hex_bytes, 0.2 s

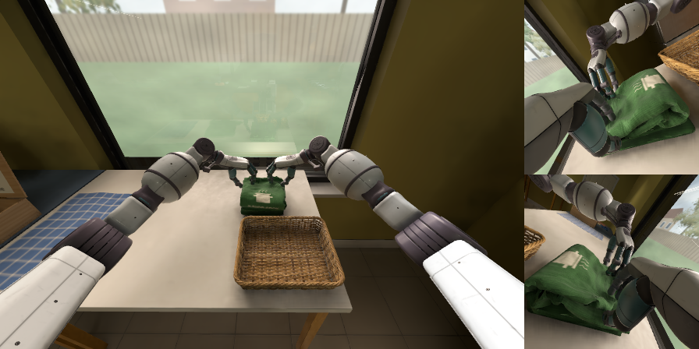R 74 507 668, -26 96 6, -94 -27 21, 35, tips 21 30 153, 30 86 154, 6 86 155. L -77 512 668, 26 96 6, -94 26 -24, 36, tips 21 -30 153, 30 -86 155, 6 -86 155. Base. Head 0 35. Camera 583, 0 57 82, 100 0 0

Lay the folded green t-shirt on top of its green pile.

800800800800800800C088038337FF8007C48048007BD7FD800800800800800800C267FF7C17FF80084C80080083F7FF800800800800800
